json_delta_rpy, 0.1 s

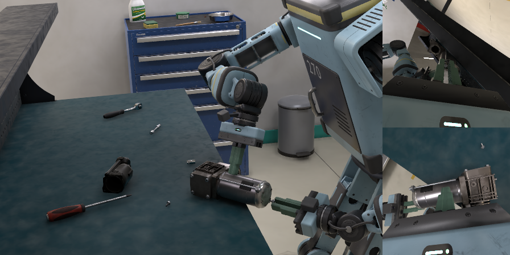R 372 82 85, 32 31 -90, 72 -69 2, 0. L 268 138 -1, 71 -71 1, 66 65 -37, 11. Base. Camera 655 1385 697, -13 -93 -34, -99 15 -5

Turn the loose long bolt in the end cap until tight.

{"left": {"position": {"x": -0.1, "y": -0.3, "z": 1.3}, "rotation": {"roll": -8.6, "pitch": 8.3, "yaw": -0.8}, "grip": 0.20}}
